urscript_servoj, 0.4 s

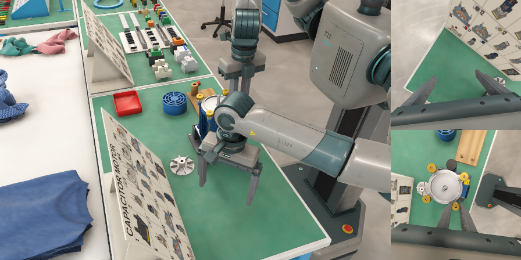R joints 140 -1 -130 105 143 -53 151, 495 47 1022, 0 0 -100, -99 -11 0, 24. L joints 97 47 -91 97 95 -93 -85, 631 292 949, 0 0 -100, 71 -71 1, 122. Torso joints 635. Base. Camera 878 769 1621, -24 -71 -66, -95 32 0
servoj([2.4468, -0.0141, -2.2771, 1.8284, 2.4937, -0.9169, 2.6312]) # right
rq_move(208) # right
servoj([1.6900, 0.8153, -1.5855, 1.6918, 1.6551, -1.6247, -1.4802]) # left
rq_move(13) # left
set_torso([0.635])
set_base([0.000, 0.000, 0.0000])

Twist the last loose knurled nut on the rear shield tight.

servoj([2.4461, -0.0119, -2.2713, 1.8290, 2.4900, -0.9227, 2.6213]) # right
rq_move(178) # right
servoj([1.6902, 0.8157, -1.5855, 1.6933, 1.6547, -1.6243, -1.4791]) # left
set_base([0.000, 0.000, 0.0002])
